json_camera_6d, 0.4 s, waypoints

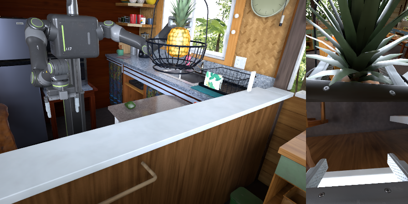R -411 45 935, -7 92 38, 81 -18 56, 110. L 127 -357 922, -5 42 -91, -100 -9 1, 77. Camera 1527, 6 -92 -39
{"right": {"position": [-0.411, 0.045, 0.935], "rotation": [-0.581, -0.349, 0.735, 0.811, -0.175, 0.558], "gripper": 0.110}, "left": {"position": [0.127, -0.357, 0.922], "rotation": [0.074, -0.904, -0.422, -0.996, -0.087, 0.012], "gripper": 0.077}}

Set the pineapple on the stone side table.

{"right": {"position": [-0.413, 0.044, 0.936], "rotation": [-0.582, -0.350, 0.734, 0.811, -0.175, 0.559], "gripper": 0.110}, "left": {"position": [0.145, -0.425, 0.940], "rotation": [0.089, -0.928, -0.362, -0.995, -0.100, 0.011], "gripper": 0.067}}
